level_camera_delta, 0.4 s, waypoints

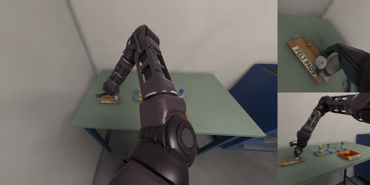R -175 501 432, 0 100 0, -22 0 98, 46, tips 12 9 104, 20 68 105, 5 68 105, -8 34 56, -18 33 50. Base. Head -61 46. Camera 1370, 0 72 69, 100 0 0

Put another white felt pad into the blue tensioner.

R500501499500500500480t501505500i500495500m500496500r500501499l500500499 B500500500
